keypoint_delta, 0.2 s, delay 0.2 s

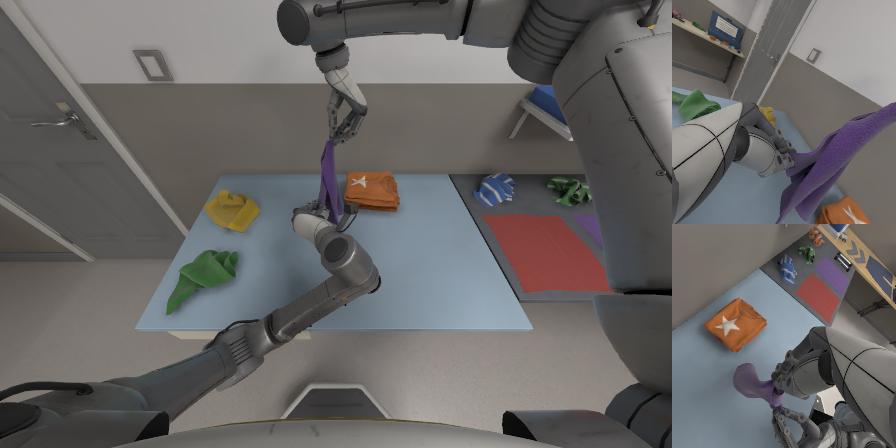R -2 267 534, -38 93 -2, 93 38 4, 0, tips 18 47 134, 27 55 136, 5 53 135, -11 52 131. L -49 423 441, 18 40 90, 98 1 -20, 0, tips 17 -42 135, 26 -54 136, 9 -55 137, -12 -51 131. Base. Head 0 48. Camera 1398, 0 75 67, 100 0 0

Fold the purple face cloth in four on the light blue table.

R500500500500500500500500500t505538477i492475487m500489493r500500500 L500500500t506456475i492525487m495516491r500499500 B500500500
